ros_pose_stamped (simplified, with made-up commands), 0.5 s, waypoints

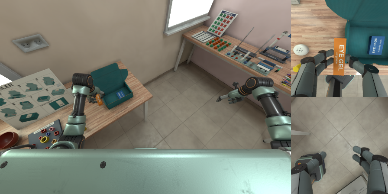R 476 -571 133, 16 -2 -99, -5 -100 1, 66, tips 0 -42 145, 12 41 147, -12 41 147. L 491 344 134, 12 10 -99, 54 -84 -2, 24, tips 0 21 146, 12 -21 146, -12 -20 147. Base. Head 0 57. Camera 123 -2 738, 54 0 -84, 0 -100 0
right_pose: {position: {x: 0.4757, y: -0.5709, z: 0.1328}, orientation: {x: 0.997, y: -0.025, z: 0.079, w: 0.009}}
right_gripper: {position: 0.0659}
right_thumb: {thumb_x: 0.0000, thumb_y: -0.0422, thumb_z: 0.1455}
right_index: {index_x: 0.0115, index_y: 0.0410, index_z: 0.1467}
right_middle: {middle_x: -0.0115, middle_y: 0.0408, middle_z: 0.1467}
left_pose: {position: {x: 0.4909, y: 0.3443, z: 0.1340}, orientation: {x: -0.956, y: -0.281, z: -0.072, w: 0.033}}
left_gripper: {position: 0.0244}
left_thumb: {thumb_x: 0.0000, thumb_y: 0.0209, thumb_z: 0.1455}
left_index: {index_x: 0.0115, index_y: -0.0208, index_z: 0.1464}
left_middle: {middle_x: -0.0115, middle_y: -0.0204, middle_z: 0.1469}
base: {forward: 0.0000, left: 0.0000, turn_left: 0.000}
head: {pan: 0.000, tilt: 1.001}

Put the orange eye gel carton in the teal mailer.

right_pose: {position: {x: 0.4760, y: -0.5705, z: 0.1330}, orientation: {x: 0.997, y: -0.025, z: 0.079, w: 0.010}}
right_gripper: {position: 0.0665}
right_thumb: {thumb_x: 0.0000, thumb_y: -0.0418, thumb_z: 0.1455}
right_index: {index_x: 0.0115, index_y: 0.0409, index_z: 0.1468}
right_middle: {middle_x: -0.0115, middle_y: 0.0411, middle_z: 0.1467}
left_pose: {position: {x: 0.5332, y: 0.2760, z: 0.1286}, orientation: {x: -0.956, y: -0.283, z: -0.074, w: 0.033}}
left_gripper: {position: 0.0099}
left_thumb: {thumb_x: 0.0000, thumb_y: 0.0164, thumb_z: 0.1438}
left_index: {index_x: 0.0115, index_y: -0.0177, index_z: 0.1456}
left_middle: {middle_x: -0.0115, middle_y: -0.0167, middle_z: 0.1460}
base: {forward: 0.0000, left: -0.0004, turn_left: 0.000}
